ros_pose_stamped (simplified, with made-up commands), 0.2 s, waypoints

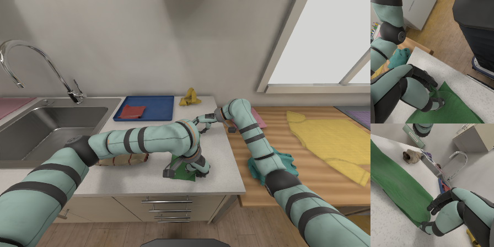R 562 -61 936, 4 30 -95, 17 94 30, 25, tips 13 21 104, 18 57 105, 4 58 105. L 357 -29 938, 17 28 -94, 14 94 30, 25, tips 13 -21 105, 18 -58 105, 4 -58 105. Base. Head 0 35. Camera 154 -1 1363, 73 0 -68, 0 -100 0
right_pose: {position: {x: 0.5618, y: -0.0612, z: 0.9363}, orientation: {x: 0.089, y: 0.984, z: 0.153, w: 0.006}}
right_gripper: {position: 0.0247}
right_thumb: {thumb_x: 0.0127, thumb_y: 0.0205, thumb_z: 0.1043}
right_index: {index_x: 0.0175, index_y: 0.0575, index_z: 0.1050}
right_middle: {middle_x: 0.0036, middle_y: 0.0581, middle_z: 0.1053}
left_pose: {position: {x: 0.3567, y: -0.0288, z: 0.9379}, orientation: {x: 0.081, y: 0.983, z: 0.148, w: 0.076}}
left_gripper: {position: 0.0246}
left_thumb: {thumb_x: 0.0129, thumb_y: -0.0207, thumb_z: 0.1048}
left_index: {index_x: 0.0181, index_y: -0.0581, index_z: 0.1053}
left_middle: {middle_x: 0.0038, middle_y: -0.0579, middle_z: 0.1054}
base: {forward: 0.0000, left: 0.0000, turn_left: 0.000}
head: {pan: 0.000, tilt: 0.611}

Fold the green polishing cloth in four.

right_pose: {position: {x: 0.5621, y: -0.0676, z: 0.9358}, orientation: {x: 0.089, y: 0.988, z: 0.128, w: 0.006}}
right_gripper: {position: 0.0284}
right_thumb: {thumb_x: 0.0127, thumb_y: 0.0185, thumb_z: 0.1043}
right_index: {index_x: 0.0176, index_y: 0.0595, index_z: 0.1050}
right_middle: {middle_x: 0.0036, middle_y: 0.0601, middle_z: 0.1053}
left_pose: {position: {x: 0.3563, y: -0.0331, z: 0.9381}, orientation: {x: 0.079, y: 0.986, z: 0.123, w: 0.078}}
left_gripper: {position: 0.0284}
left_thumb: {thumb_x: 0.0129, thumb_y: -0.0193, thumb_z: 0.1048}
left_index: {index_x: 0.0181, index_y: -0.0601, index_z: 0.1053}
left_middle: {middle_x: 0.0038, middle_y: -0.0594, middle_z: 0.1054}
base: {forward: 0.0000, left: 0.0001, turn_left: 0.000}
